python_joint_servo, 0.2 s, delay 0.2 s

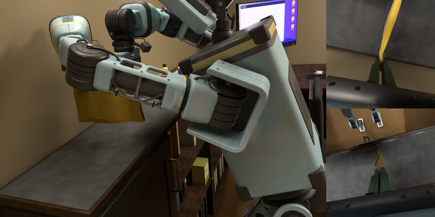R joints 144 -7 -89 79 122 -93 88, 362 124 183, 0 -1 -100, 0 100 -1, 2. L joints 133 21 -88 72 106 -105 53, 548 123 182, 0 0 -100, 0 100 0, 8. Torso joints 451. Base. Camera -102 941 429, 38 -87 -33, -92 -37 -10
right.servo_j([2.505, -0.130, -1.550, 1.377, 2.131, -1.630, 1.528])
right.gripper.move(0.002)
left.servo_j([2.315, 0.365, -1.543, 1.250, 1.859, -1.825, 0.928])
left.gripper.move(0.008)
torso.move(0.451)
base.move(0.000, 0.000, 0.000)

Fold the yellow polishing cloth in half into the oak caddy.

right.servo_j([2.505, -0.131, -1.551, 1.376, 2.131, -1.630, 1.528])
right.gripper.move(0.001)
left.servo_j([2.315, 0.365, -1.544, 1.249, 1.858, -1.824, 0.928])
left.gripper.move(0.005)
base.move(0.001, -0.070, -0.001)
